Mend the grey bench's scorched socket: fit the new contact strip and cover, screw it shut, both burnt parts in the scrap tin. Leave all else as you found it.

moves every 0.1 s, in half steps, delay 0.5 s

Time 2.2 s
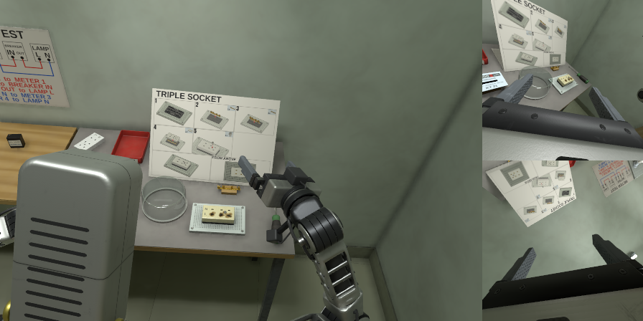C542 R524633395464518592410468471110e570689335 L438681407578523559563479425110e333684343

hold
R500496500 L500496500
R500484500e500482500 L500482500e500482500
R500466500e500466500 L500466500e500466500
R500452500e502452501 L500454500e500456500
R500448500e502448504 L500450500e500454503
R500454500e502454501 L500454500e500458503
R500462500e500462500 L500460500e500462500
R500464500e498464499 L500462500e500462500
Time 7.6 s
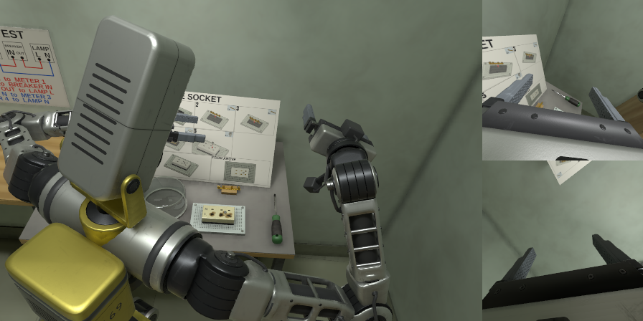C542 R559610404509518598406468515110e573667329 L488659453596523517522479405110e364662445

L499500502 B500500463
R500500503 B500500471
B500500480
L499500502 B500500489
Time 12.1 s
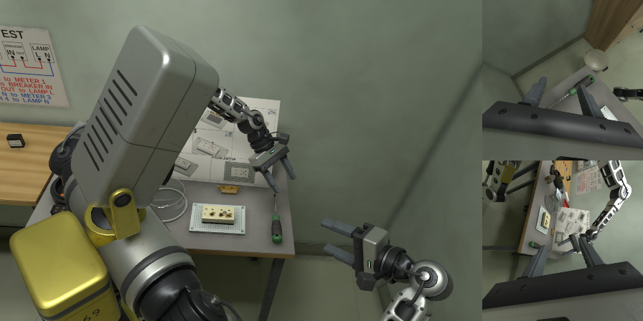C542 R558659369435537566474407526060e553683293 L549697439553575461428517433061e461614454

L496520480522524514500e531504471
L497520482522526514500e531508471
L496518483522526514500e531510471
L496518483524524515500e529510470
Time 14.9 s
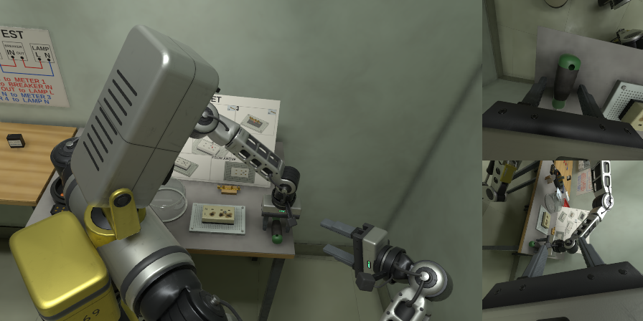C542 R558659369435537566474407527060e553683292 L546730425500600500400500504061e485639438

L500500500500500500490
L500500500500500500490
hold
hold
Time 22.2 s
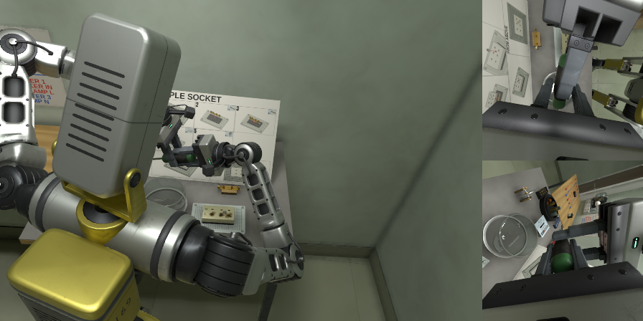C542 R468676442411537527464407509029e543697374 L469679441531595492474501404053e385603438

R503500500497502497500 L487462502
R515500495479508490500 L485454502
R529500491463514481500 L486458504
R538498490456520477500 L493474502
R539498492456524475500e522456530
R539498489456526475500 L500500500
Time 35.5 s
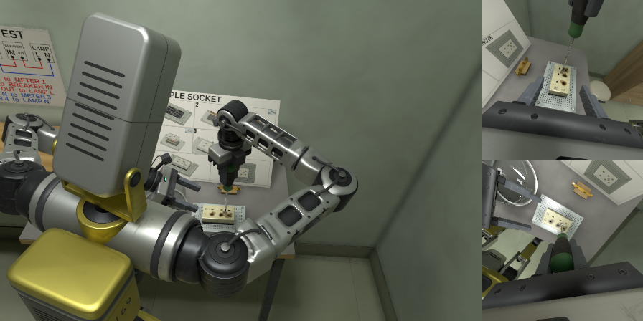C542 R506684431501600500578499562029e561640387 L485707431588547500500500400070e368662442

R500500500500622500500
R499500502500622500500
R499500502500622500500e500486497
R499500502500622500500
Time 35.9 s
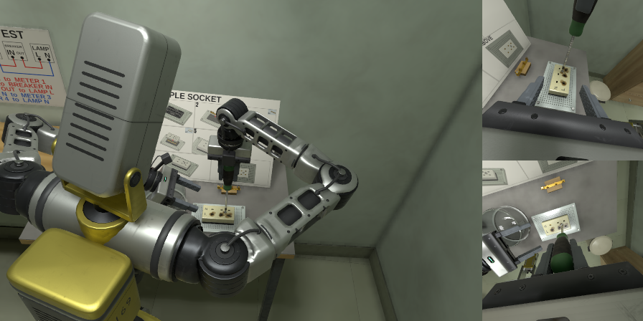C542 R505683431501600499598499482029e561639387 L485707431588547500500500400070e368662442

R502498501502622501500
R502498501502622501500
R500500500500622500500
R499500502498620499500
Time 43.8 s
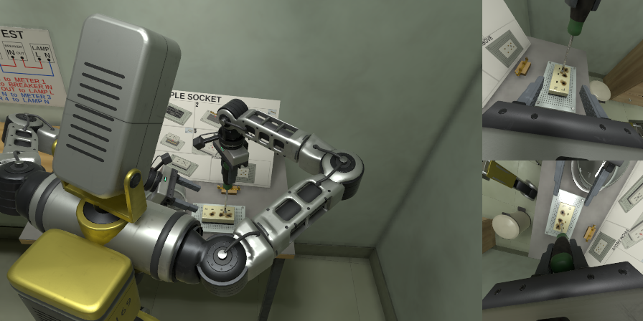C542 R506683431500600501450499587029e561628385 L485707431588547500500500400070e368662442

R499504502500384500500
R499504502500378500500
R498504499500376500500e502510501
R498504499500376500500
R498504499499378502500
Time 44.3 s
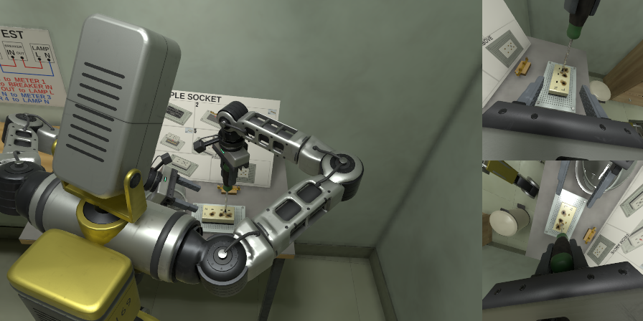C542 R506685431500600501438499579029e561629385 L485707431588547500500500400070e368662442

R500504500499378502500
R498504499500376500500
R498504499500376500500e497504503
R498504499500378500500
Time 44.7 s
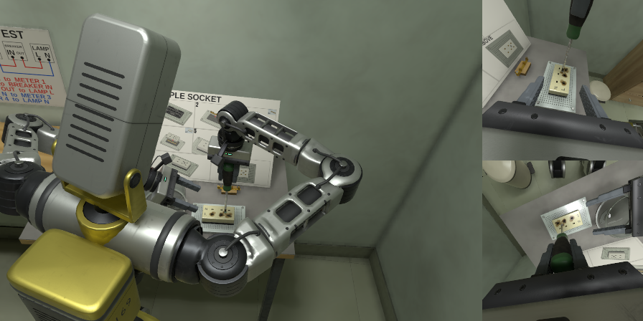C542 R505685431500600501400500504029e561632385 L485707431588547500500500400070e368662442

R500504500499378502500
R501504498500378500500
R501504498500378500500
R501504498500376500500
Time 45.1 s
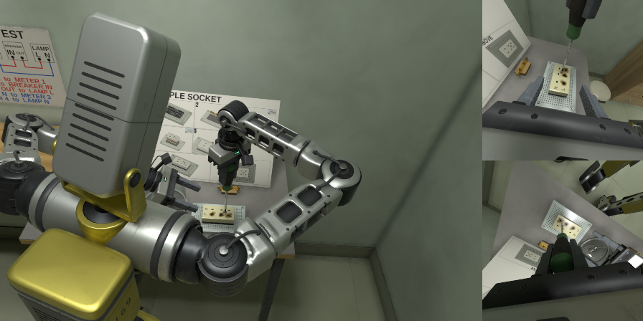C542 R505685431499600500435499424029e561634386 L485707431588547500500500400070e368662442

R501504498500376500500e499502502
R501504498500378500500
R501504498500378500500
R503504500500378500500
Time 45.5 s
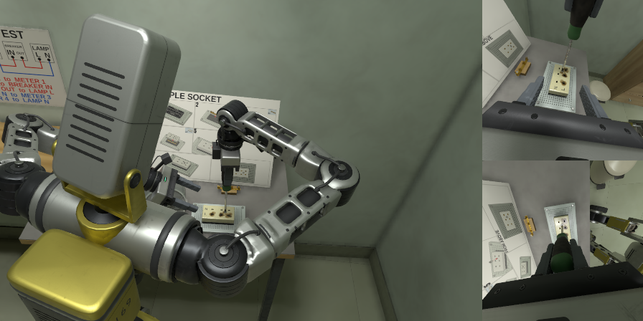C542 R505685431500600499518499402029e561636386 L485707431588547500500500400070e368662442

R502504501500376500500
R502504501500376500500
R502502501500386500500
R502496501500428500500
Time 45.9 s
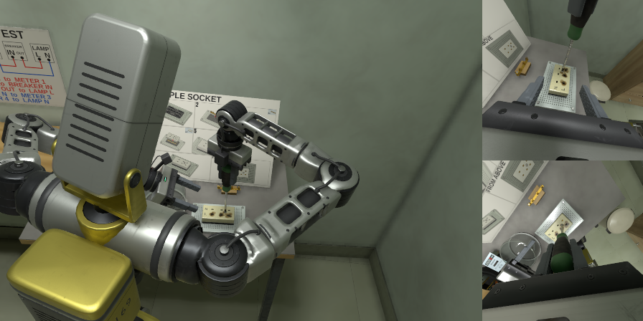C542 R505685431501600499588499453029e561637387 L485707431588547500500500400070e368662442

R500490500500480500500
R500488500500544500500e503488497
R500492500500594500500e498482499
R500496500500618500500
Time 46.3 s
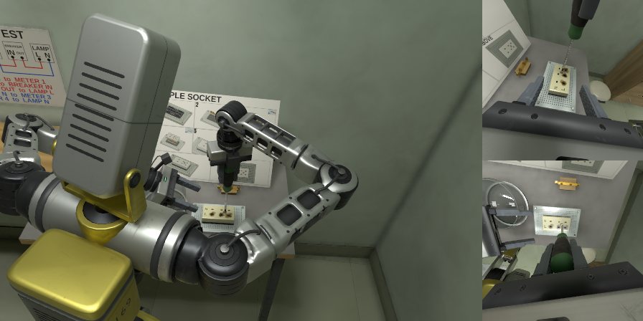C542 R505685431502600500592499540029e561639387 L485707431588547500500500400070e368662442

R497498500502622501500
R497498500502620501500
R498500499500620500500
R500500500500622500500
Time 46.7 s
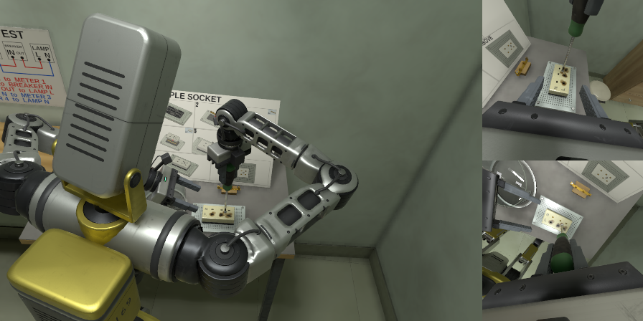C542 R505683431501600500583499555029e561638387 L485707431588547500500500400070e368662442

R499500502500622500500
R499500502500622500500e503488497
R499500502500622500500
R499500502500622500500
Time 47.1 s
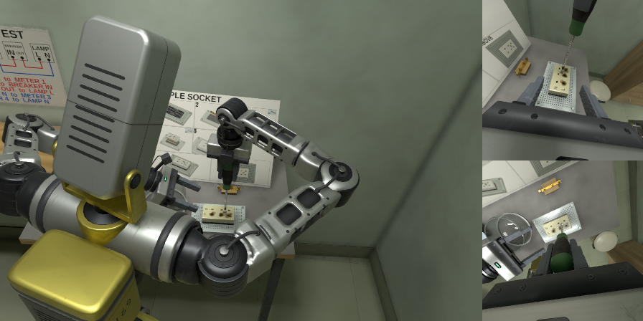C542 R505683431501600500598499482029e561636387 L485707431588547500500500400070e368662442

R502500501502622501500
R502498501502620501500e504488493
R502500501500620500500
R502500501500622500500
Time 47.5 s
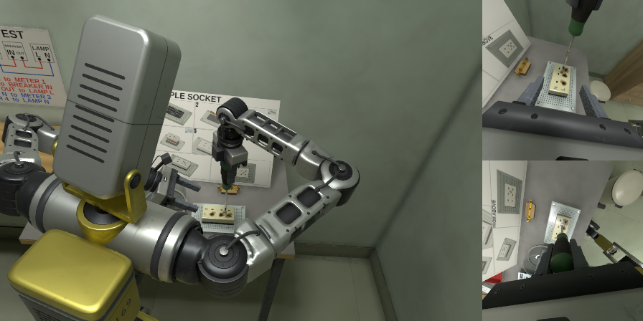C542 R505683431500600499538499407029e561635386 L485707431588547500500500400070e368662442

R500500503500622500500e500488497
R500500500500622500500
R500500500500622500500
R501498498500622500500e498484496
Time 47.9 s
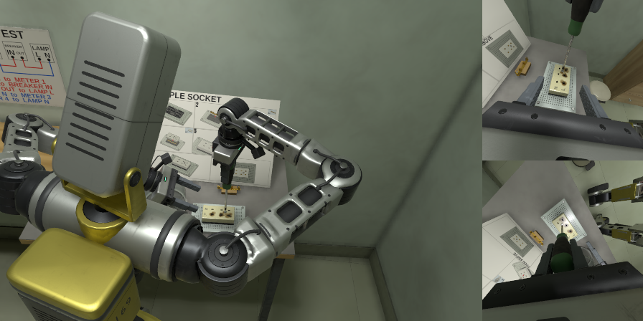C542 R505683431499600500451499413029e561633386 L485707431588547500500500400070e368662442

R503498500500622500500
R501500498500622500500
R501500498500612500500
R501500498500572500500
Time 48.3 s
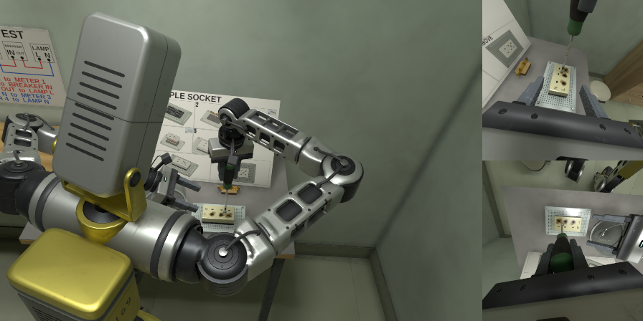C542 R505683431499600501401499483029e561630385 L485707431588547500500500400070e368662442

hold
hold
R500498500500500500500
hold
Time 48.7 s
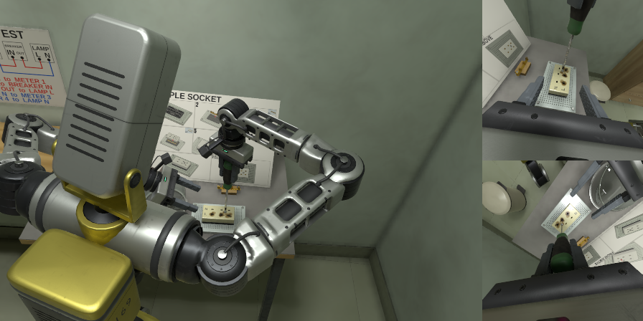C542 R506683431500600501425499567029e561628384 L485707431588547500500500400070e368662442

R499500502
R499508502
R500516500500492500500
R500512500500450500500e503506500
R499506502500406500500e502506501
R499504502500384500500
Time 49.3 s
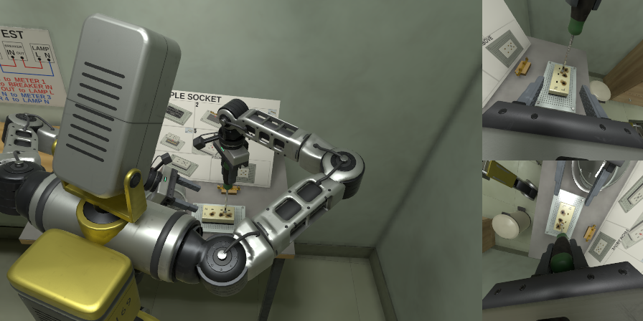C542 R506683431500600501450499587029e561627384 L485707431588547500500500400070e368662442

R497504500500378500500
R497504500500378500500
R497504500499378502500
R500504500499378502500
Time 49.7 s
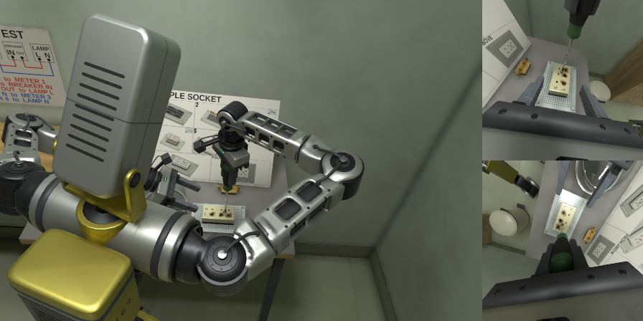C542 R506685431500600501438499578029e561628384 L485707431588547500500500400070e368662442

R498504499499378502500e503510500
R498504499500378500500
R498504499500378500500
R498504499499378502500
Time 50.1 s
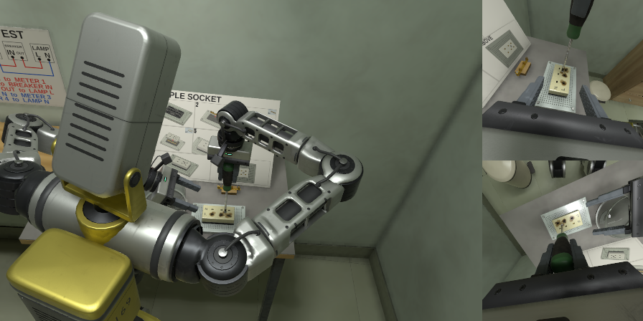C542 R505684431500600501401500514029e561630385 L485707431588547500500500400070e368662442

R500504500499378502500
R500504497500376500500e499504502
R500504497500376500500
R501504498499378502500
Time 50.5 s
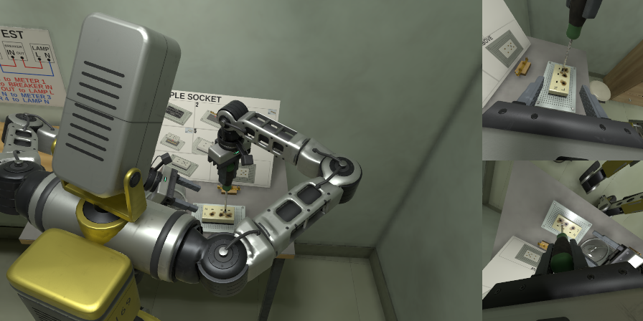C542 R505684431499600500427499432029e561632386 L485707431588547500500500400070e368662442

R501504498499378502500
R501504498499378502500
R501504498500378500500
R500504500500378500500e500502500
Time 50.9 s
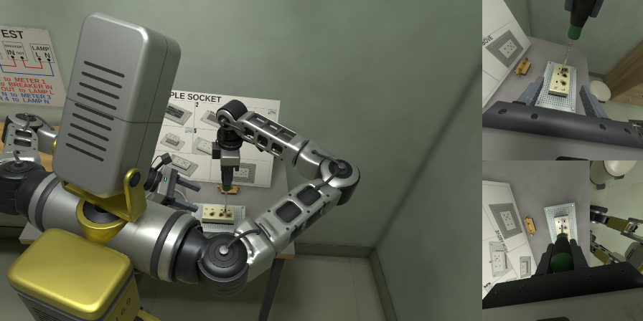C542 R505684431500600499507499400029e561634386 L485707431588547500500500400070e368662442

R502504501499378502500
R502504501499378502500
R502502501499386502500
R500496500502426501500
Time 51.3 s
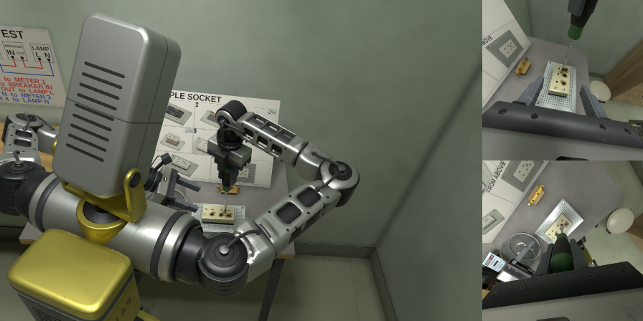C542 R505684431501600499588499453029e561636387 L485707431588547500500500400070e368662442

R500490500502480501500
R498488499500546500500
R500492500500594500500
R497496500500616500500e497484500
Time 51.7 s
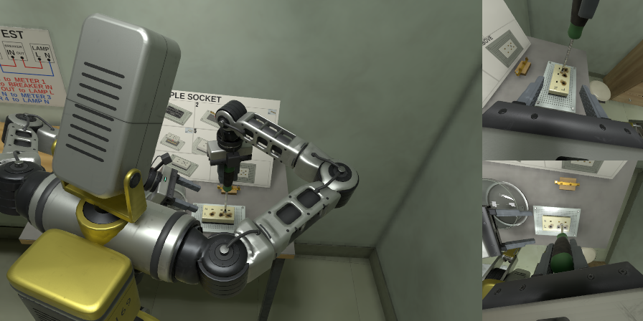C542 R505684431502600499592499539029e561637387 L485707431588547500500500400070e368662442

R497498500500620500500
R498500499500622500500
R500500500502622501500
R500500500502622501500
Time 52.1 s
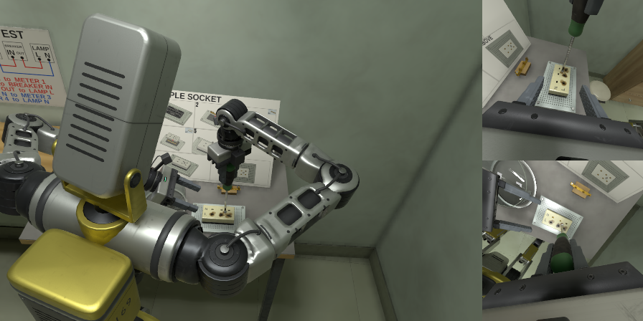C542 R505683431501600500584499555029e561637387 L485707431588547500500500400070e368662442

R499500502500622500500
R499500502500622500500e498484499
R499498502500620500500
R500498500500620500500
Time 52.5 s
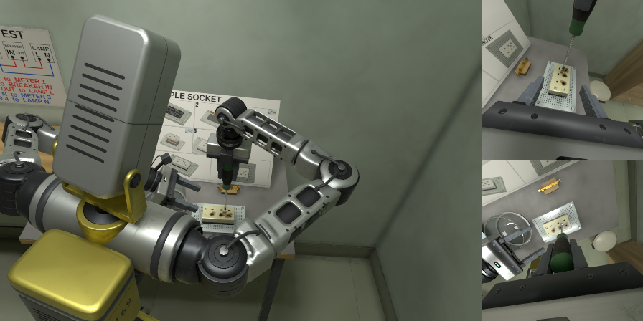C542 R505683431501600499596499471029e561635387 L485707431588547500500500400070e368662442

R502500501500622500500
R500500503500622500500
R500500503500622500500
R502500501500622500500e502486494
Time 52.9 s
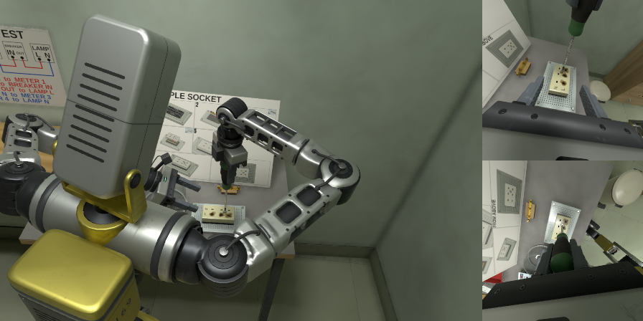C542 R505683431500600499537499407029e561633386 L485707431588547500500500400070e368662442

R503500500500622500500
R500500500501622498500
R500500500500622500500
R500498500500620500500e498482496
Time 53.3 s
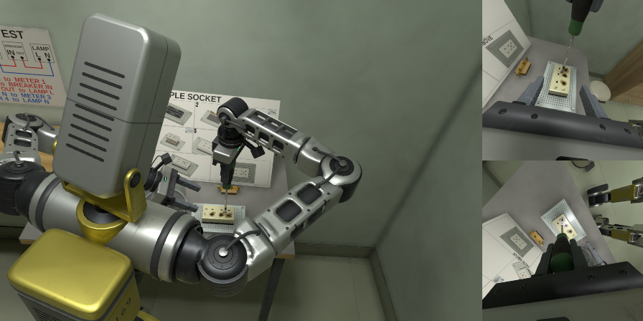C542 R505683431499600499452499413029e561631386 L485707431588547500500500400070e368662442

R503498500500622500500
R501500498500622500500
R501500498500614500500
R501500498500572500500
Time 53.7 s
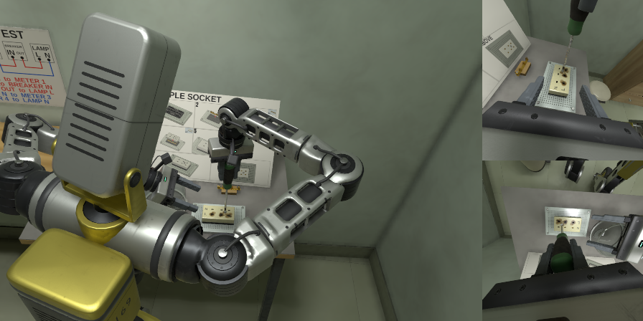C542 R505683431499600500404499473029e561629385 L485707431588547500500500400070e368662442

hold
R500500500500504500500
hold
hold
